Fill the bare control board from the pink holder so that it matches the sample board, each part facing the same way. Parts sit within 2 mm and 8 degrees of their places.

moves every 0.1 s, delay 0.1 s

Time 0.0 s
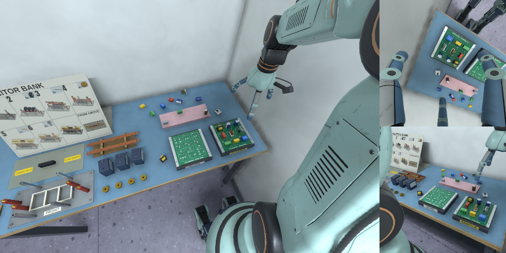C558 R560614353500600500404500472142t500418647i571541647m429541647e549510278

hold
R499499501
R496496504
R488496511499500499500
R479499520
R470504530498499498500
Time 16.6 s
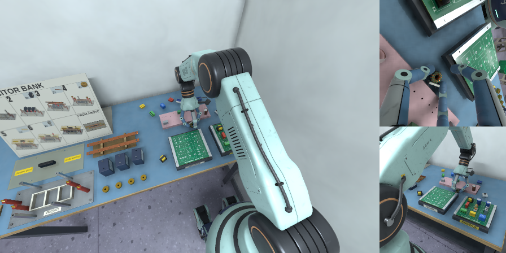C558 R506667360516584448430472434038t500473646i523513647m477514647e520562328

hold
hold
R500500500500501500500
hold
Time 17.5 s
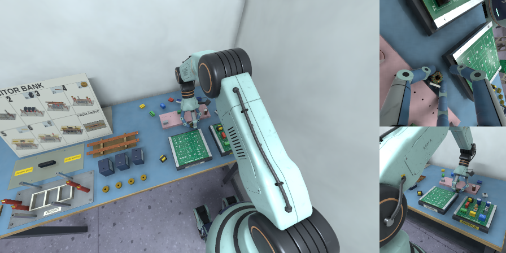C558 R506668360516584448429472435031t500476647i520512647m480512647e520563328

Rt500505498i495497497m506496497
hold
Ri496497498
hold
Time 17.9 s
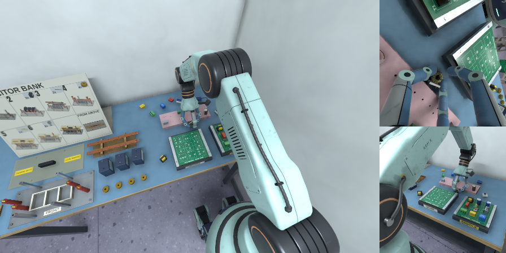C558 R506668360516584448429472435025t500478646i515509645m482512646e520563328

Rm504495498
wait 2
R500499500
R501497500
R504495500
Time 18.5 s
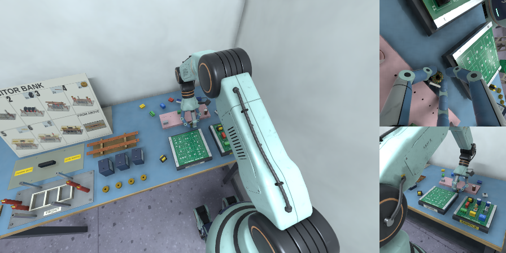C558 R506667360516584448429472435023t500478646i513507644m483512646e520563328

R508495501500501499500
R514496503500504499500
R518498504500507500500
R519500503500511500500
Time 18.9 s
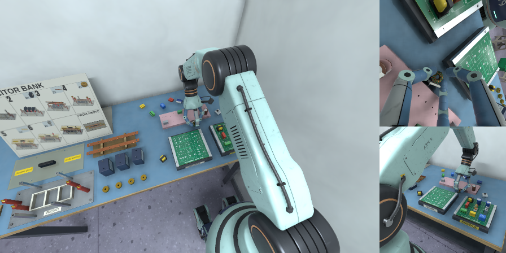C558 R510665361514584447427473438023t500478646i513507644m483512646e522561328

R517502501500514500500
R513504499500512500500t500504498m503494498
R509505499500509500500
R504504499
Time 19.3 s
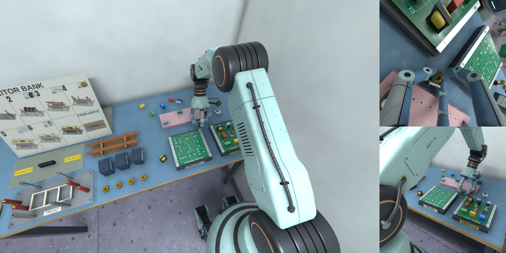C558 R516667361505584446417473451023t500478646i513507644m482511646e528559329

R501503499500502500500t500503499m503496499
Rt500501500m501499500
Rt500499500i501501500m499501500
Rt500497500i503502500m498502500
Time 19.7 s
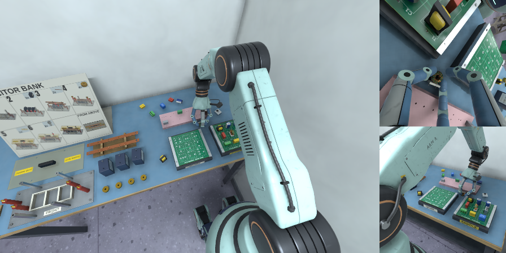C558 R517668361503584445415473454024t500477646i513507644m482512647e530560330

Rt500496500i504503501m496502500
hold
Ri505503501
hold
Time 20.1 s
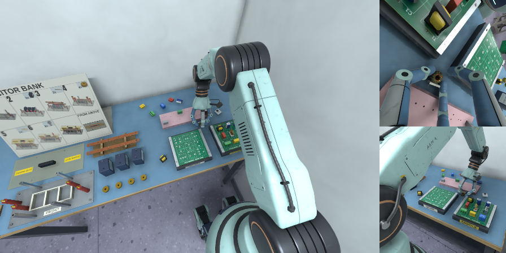C558 R517668361503584445415473454031t500474646i517510645m478514647e530560330

Ri503501500
Rt500499500
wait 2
R500496500501499500500t500499500
R500491499504498501500t500497500i502502500m498501499
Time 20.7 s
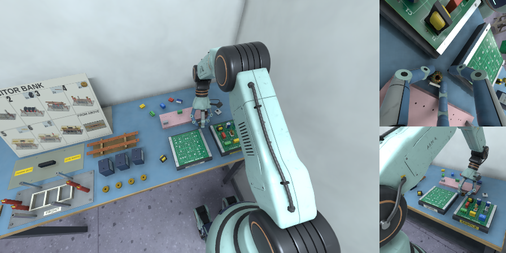C558 R517668361503584446415473454034t500474646i520511645m478514647e530560330

R501486499509495504500i504502501m498501500
R502484498513491505500i504503501m498501500
R502487497517488506500
R501492497519487506500i502502501m499500500
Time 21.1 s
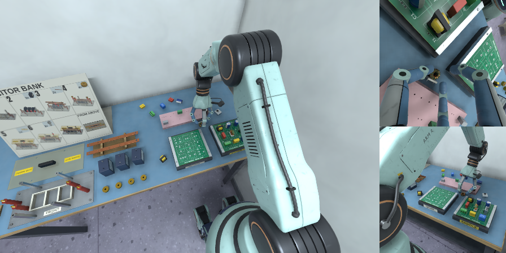C558 R517663361503590456421475444040t500471646i523513645m476515646e530549324

R502495497520486506500
R502497497521486505500
R502501497518487503500
R501505498514490501500
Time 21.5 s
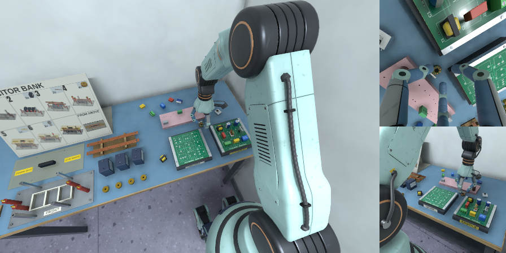C558 R518661360501599485436489424042t500471646i525515646m475515646e532534313

R500507499509494501500
R500507499504497500500
R501504500502499500500
hold
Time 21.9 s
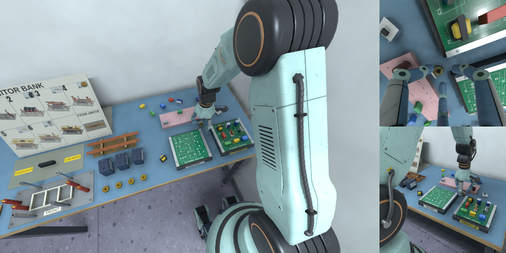C558 R518663360500600499445500417042t500471646i525515646m475515646e532531310

R500500500
hold
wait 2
R500503500
R500505500
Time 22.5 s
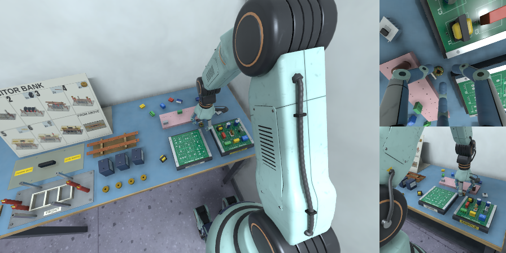C558 R518664360500600500445500416042t500471646i525515646m475515646e532531310

R500508499
R500511499
R500512500
R500510500
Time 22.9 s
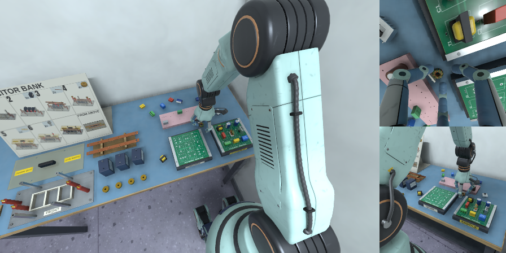C558 R518667360500600500445500416042t500471646i525515646m475515646e532533311

R500506500
R500503500500499500500
hold
Ri501500501
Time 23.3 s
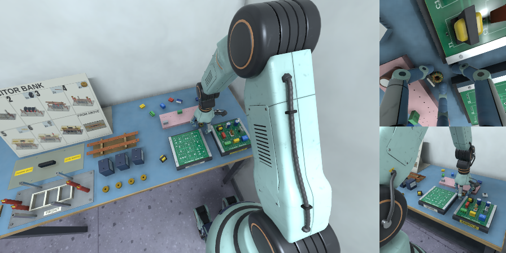C558 R518670360500600500445500416042t500471646i525515646m475514646e531535313

hold
Rt500500501m499500501
hold
R500501500
Rt500505500i497497500m504498500
Rt500506500i496497500
R500501500m505497500
Rt500506500i496498500m505497500
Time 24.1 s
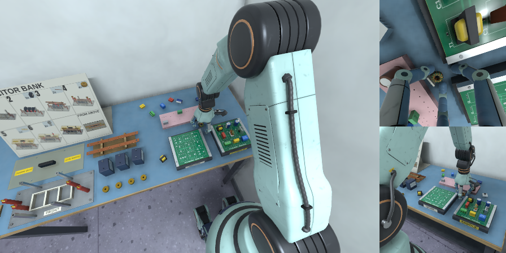C558 R518669360500600500446500416037t500474647i523513647m477513647e531535313

Ri496498500m504497500
Rt500502499i498499499m502499499
Rt500505498i495497498m506497497
Rm506496497
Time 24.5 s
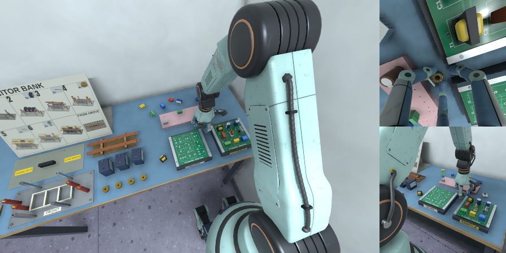C558 R518669360500600500446500416029t500477647i519511646m480512647e531535313

Rt500505498i496498498
R499500500t500506498i497498499m504495498
hold
Rt500505498m503495498
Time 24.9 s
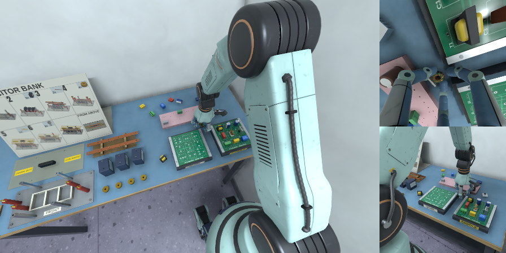C558 R518670360500600500446500416024t500478646i515509644m483512646e531535313

Rt500503499i502501501m501495499
hold
hold
R500494500499501500500
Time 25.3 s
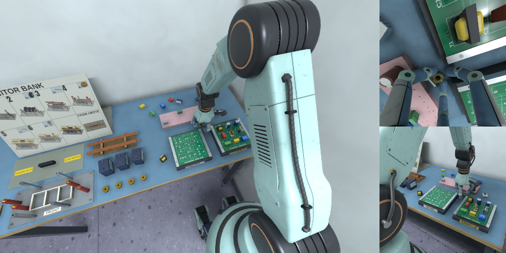C558 R518670360500600500446500416024t500478646i515509645m482512646e531535313

R499486501497501499500
R496475502492501497500
R494467502487502496500
R492469503483503494500
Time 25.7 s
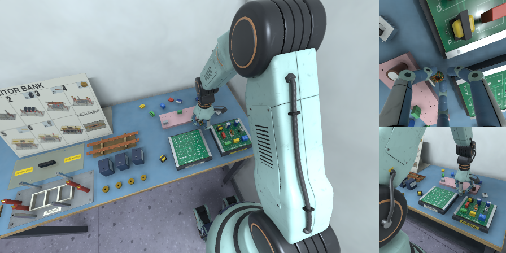C558 R517664360502600495445497417025t500478647i516509645m481511646e531533311

R491477504481504493500
R490488505480504493500
R490497504480503493500t500504498i499499499m504496498
R490502504480503492500t500505498i498499499m505495498
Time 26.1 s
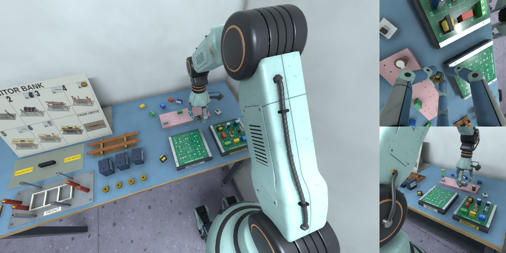C558 R514653361510595469439481423025t500478647i516509645m481511646e528539316

R491504504480504491500i497499499m506495497
R491508503480504491500
R491513503481503492500
R492518503483502493500m504494498
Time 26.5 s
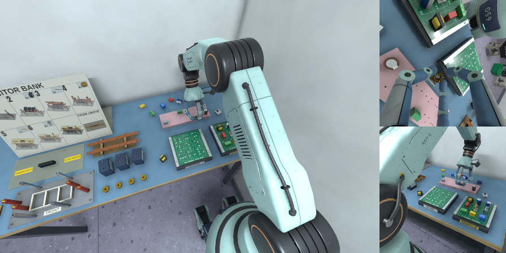C558 R510654362518580443432468434023t500479646i513508644m482512646e523559327

R494521502486502494500
R496518500491501496500
R499512499496500498500
R500506500i501500500
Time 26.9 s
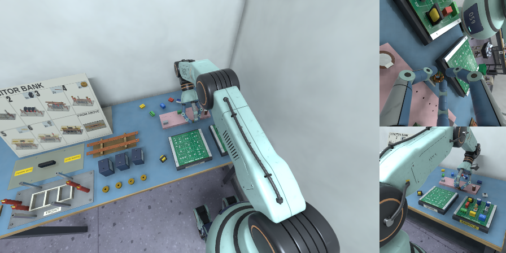C558 R508660362523565428427462443023t500479646i513508644m482512646e519582334

R500503500t500503499i503501501m502495499
hold
Ri502501501
hold
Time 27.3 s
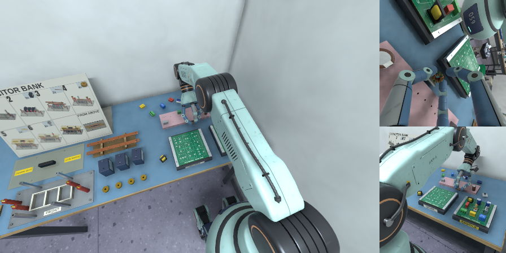C558 R508662362523564427427462443024t500478646i515508644m481511647e519585334

hold
R499501501
R498503502
R499503503
